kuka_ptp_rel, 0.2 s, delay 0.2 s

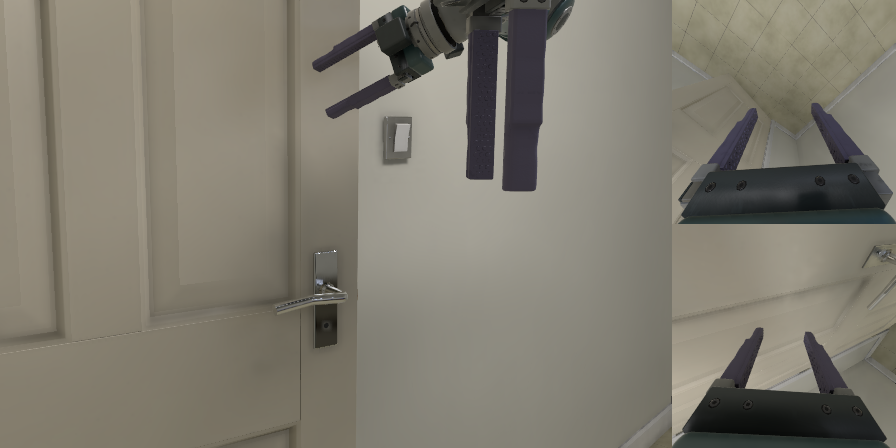R joints 18 37 -59 114 -30 -89 14, 400 -241 1319, 79 -43 -43, -24 42 -88, 60. L joints 28 51 -42 99 55 -89 32, 313 274 1244, 0 0 -100, 0 100 0, 80. Torso joints 1008. Camera 434 715 1269, -4 -99 -14, -100 4 0

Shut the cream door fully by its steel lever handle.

R: PTP_REL {A1 0.21, A2 0.05, A3 -0.23, A4 -0.09, A5 0.12, A6 -0.04, A7 0.16}
SET_torso({t1 -2.6})
